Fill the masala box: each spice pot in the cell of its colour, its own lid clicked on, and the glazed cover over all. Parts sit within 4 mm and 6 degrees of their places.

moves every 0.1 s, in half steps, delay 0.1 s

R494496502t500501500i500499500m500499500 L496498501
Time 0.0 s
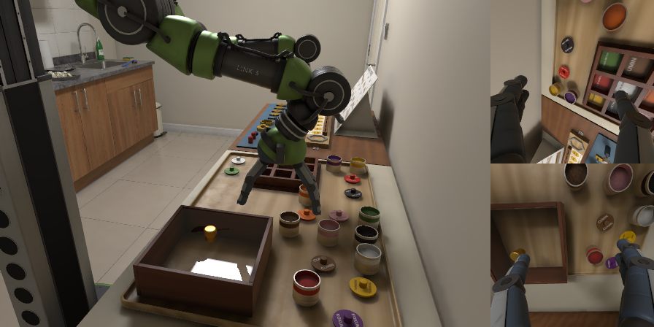C524 R519586400500600500599500484126t500425646i512574647m488574647e455500409 L556580502547588492413548515126t500575645i512426647m488426647e459518518

R497496488499504496500t500503501i500498501m500498501 L496498501499500498500
R503496472495512491500t500512504i500491503m500491503 L492496500498500494500
R505496443493526483500t500504500i500496500m500496500 L488492501499500488500
R509494417490538480500t500502499 L480488501498500484500
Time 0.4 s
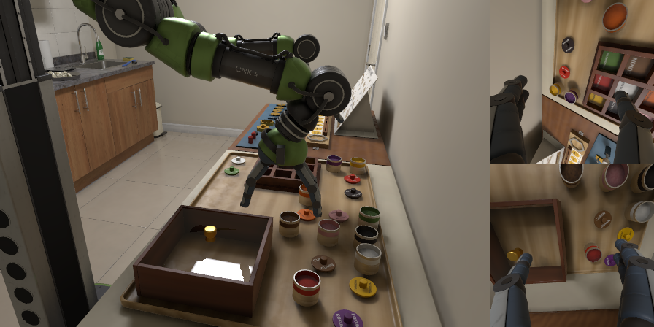C524 R520586398503600499598497480121t500431648i512569648m488569648e455501408 L555580502549587492414549514126t500575645i512426647m488426647e458518518

R505488389489550476500t500499497i500500498m500500498 L470484504497500480500
R500484368489558474500t500501499i500498499m500498499 L458482505496500476500
R488482356489566474500t500503499i500497499m500497499 L446480508496500476500
R478478350487570476500t500505500i500496500m500496500 L434480509496500476500
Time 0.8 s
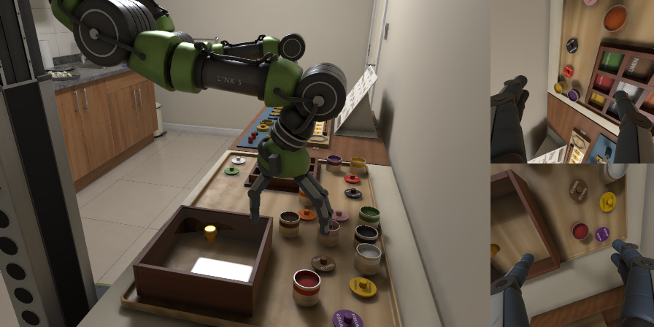C524 R522585379514598490587483454117t500432646i512566647m488566647e448508401 L551578503558581490420559513126t500575645i512426647m488426647e448526520

R466476352488572478500i500496500m500496500 L423478513496500478500
R457474354491572482500t500505500i500495500m500495500 L413480515496500478500
R445472357493572483500t500505500 L405480515497500480500
R438470361496572485500t500505500i500496500m500496500 L397482517498500484500
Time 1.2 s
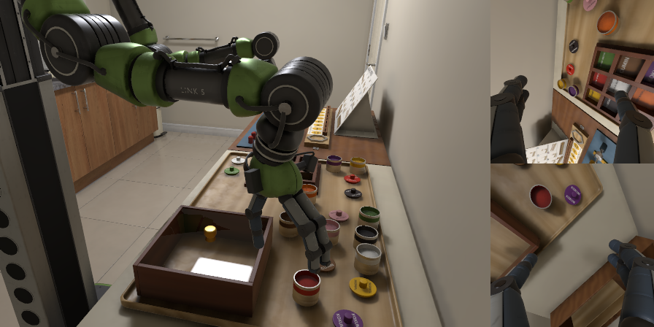C524 R517581354519596477559470425106t500438646i512561647m488561647e439514392 L538574505568572488429569512126t500575645i512426647m488426647e431535523

R427472366496572486500t500505500i500495500m500495500 L393484518499500488500
R420470370498572486500t500505500i500495500m500495500 L389488519498500492500
R409470377501572487500t500505500i500495500m500495500 L389492519
R402470383503574489500t500505500i500495500m500495500 L389494519
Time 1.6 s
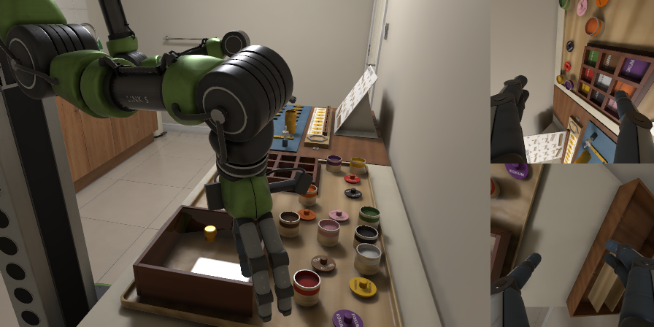C524 R505576331516594469520466408095t500444646i512556647m488556647e430517384 L521572507573568488433574511126t500575645i512426647m488426647e411541526

R396468391504574491500t500505500i500495500m500495500 L391496519500500500500
R390470397506574492500t500505500i500494500m500494500 L391498519501500502500
R383468403508574492500t500505500i500495500m500495500 L391502519502500506500
R377468411510574491500t500505500i500494500m500494500 L389504519502500508500
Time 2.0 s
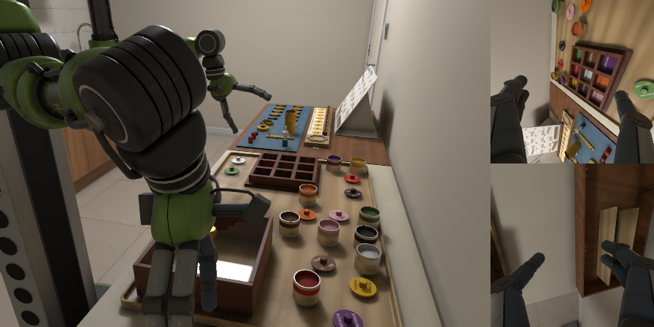C524 R488571312507594467479469407084t500450646i512550647m488550647e421520377 L503571510573568488433574511126t500575645i512426647m488426647e394542529

R370468419512574491500t500505500i500495500m500495500 L389506519503500510500
R367466428514574490500t500505500i500495500m500495500 L391506519501500510500
R363464435516576490500t500505500i500495500m500495500 L392506521501500512500
R361464444518576491500t500505500i500495500m500495500 L394508520501500512500
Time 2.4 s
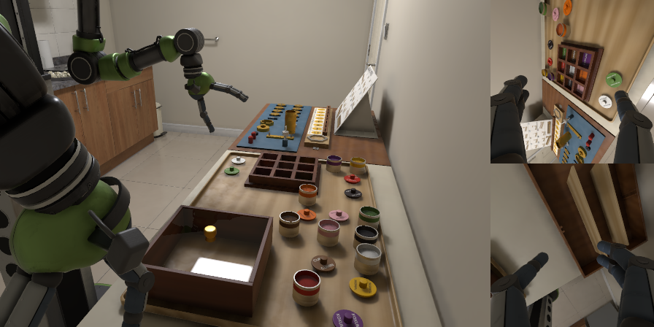C524 R466566299499596473440478423072t500455646i512545647m488545647e411522372 L485572513569571488430570512126t500575645i512426647m488426647e378540532

R357462454520576490500i500495500m500495500 L394508520502500514500
R355460462522574490500t500509499i500493500m500493500 L394510520502500516500
R360462473522572490500t500501500i500499500m500499500 L397508519502500516500
R369464483522566490500t500510499i500493499m500493499 L405508517502500516500
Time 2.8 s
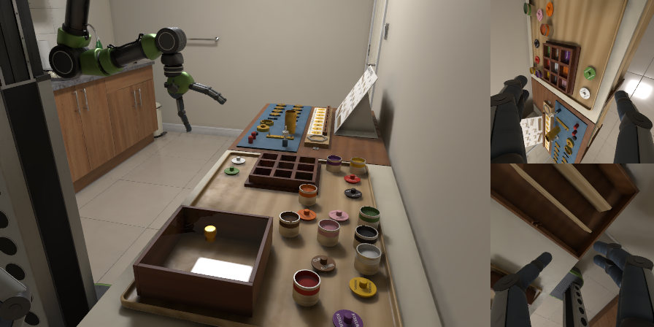C524 R443560291496599486412490454060t500462645i512538647m488538647e400524369 L467574516563577489424564513126t500575645i512426647m488426647e363536535

R390468490520556490500t500497500i500501500m500501500 L421506515504500514500
R412472497516542491500 L439506512503500512500
R442480499511528493500 L459504509
hold
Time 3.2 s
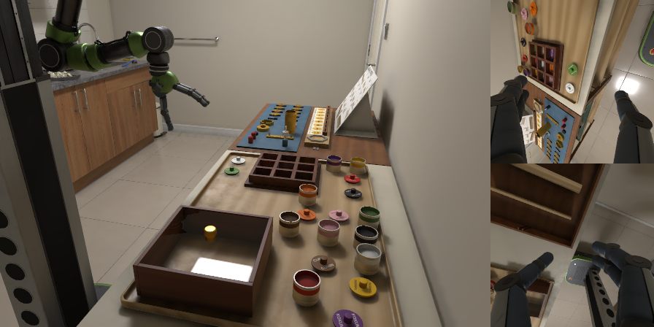C524 R425556289499600498401499483060t500461645i512538647m488538647e390525367 L454575518557582491420558514126t500575645i512426647m488426647e353532537

R488494503502506499500
R499498502
hold
hold
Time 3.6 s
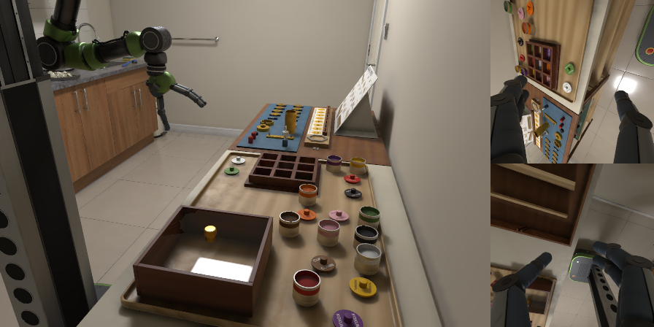C524 R422555289500600500401500487062t500460645i512539647m488539647e388525367 L452575518556582491419557514126t500575645i512426647m488426647e351530537

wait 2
R497496505 L497500505
hold
R497496505
hold
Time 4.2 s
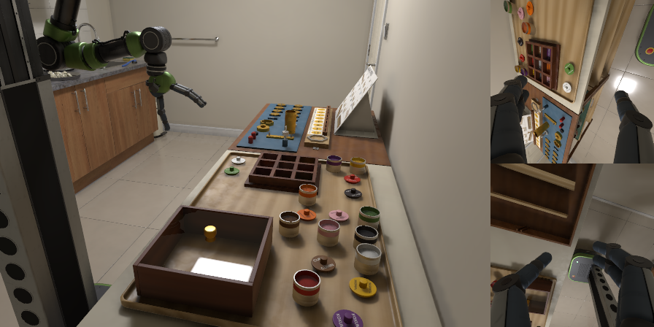C524 R422555289500600500401500487062t500460645i512539647m488539647e388525367 L452575518556582491419557514126t500575645i512426647m488426647e351530537

hold
B500500501
B501502507
B504506517
B506511529
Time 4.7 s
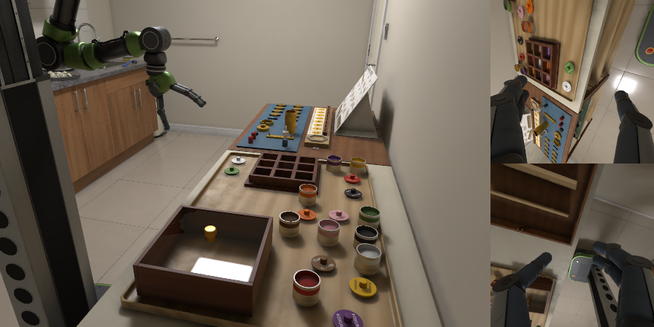C524 R425555290500600500401500486062t500460645i512539647m488539647e389526368 L452575520556582492419557513126t500575645i512426647m488426647e351530537

B508515541
B510519551
B512522560
B513525567
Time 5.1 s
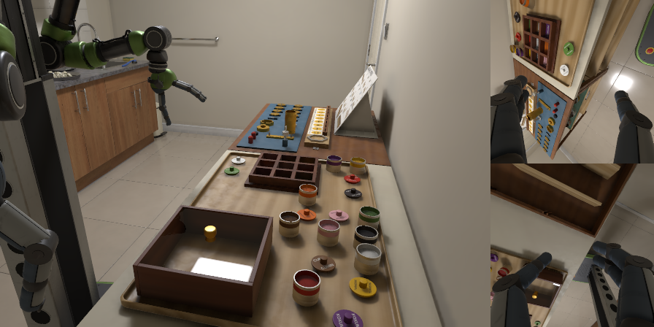C524 R453555305500600500404500473062t500460645i512539647m488539647e405526377 L450575537557582499418557502126t500575645i512426647m488426647e348530540

B513527573
B514529577
B514529580
B514529580
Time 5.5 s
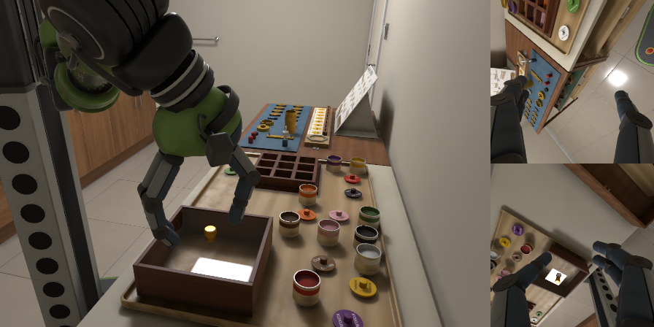C524 R496555339500600500412500453062t500460645i512539647m488539647e433526397 L443575564556582511419557485126t500575645i512426647m488426647e343530545

B514529579
B514528575
B513526570
B512523563
